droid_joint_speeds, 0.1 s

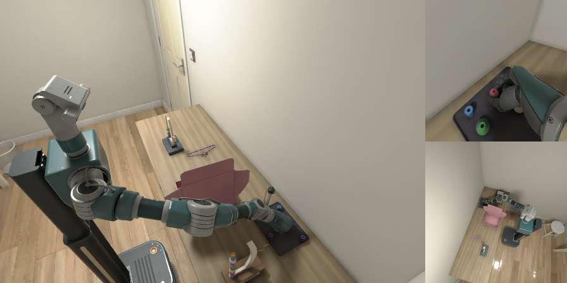R joints 80 33 -127 52 -143 32 -29, 764 -340 20, 55 24 -80, 42 -91 1, 9, tips 15 29 124, 15 63 125, 6 44 68, -10 40 60, -21 40 54. Torso joints 723. Base. Camera 239 -722 1000, 31 70 -65, 90 -43 -4

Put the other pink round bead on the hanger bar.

[0.00, 0.00, 0.00, 0.00, 0.00, 0.00, 0.00, 1.00, 0.000, 0.000, 0.000, 0.000, 0.000, 0.000, 0.001, 0.001, -0.017, 0.001, 0.009, -0.016, -0.003, 0.008, -0.012, 0.000, 0.000, 0.000, 0.00]
